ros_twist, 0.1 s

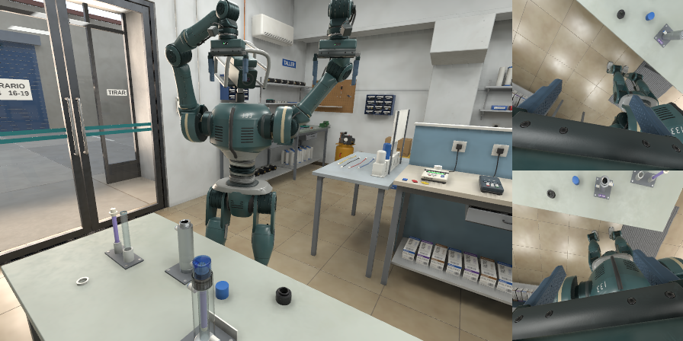R 285 38 659, 0 0 -100, 0 -100 0, 110. L 272 396 650, 0 0 -100, 0 -100 0, 110. Base. Camera 1210 378 593, -94 -23 -26, -25 97 2

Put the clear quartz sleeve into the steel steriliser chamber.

right_twist: {linear: {x: 0.000, y: 0.000, z: 0.000}, angular: {x: 0.00, y: 0.00, z: 0.00}}
right_gripper: {position: 0.110}
left_twist: {linear: {x: 0.000, y: 0.000, z: 0.000}, angular: {x: 0.00, y: 0.00, z: 0.00}}
left_gripper: {position: 0.110}
cmd_vel: {linear: {x: 0.038, y: 0.022}, angular: {z: 0.07}}
